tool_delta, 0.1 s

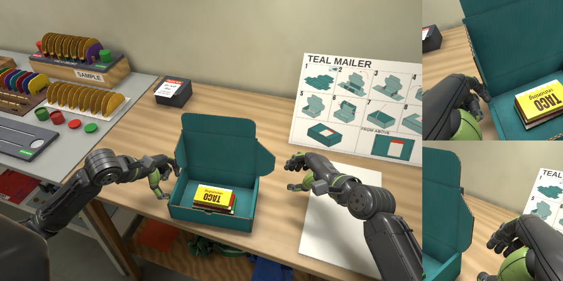R 162 609 483, -52 79 33, 7 -34 94, 36, tips 15 22 124, 21 72 125, 4 73 125, -13 73 122, -27 75 109. L -151 646 500, 39 91 -11, -26 -1 -97, 41, tips 15 -9 118, 15 -85 118, 6 -44 74, -10 -40 66, -21 -39 60. Base. Camera 1580, -5 69 72, 100 7 0

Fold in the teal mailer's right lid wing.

R514511514500500500501t500500500i501500500m500500500r500500500l500500500 L495499517498500499501t500500500i500500499m500500500r500500501l500500501 B500500500
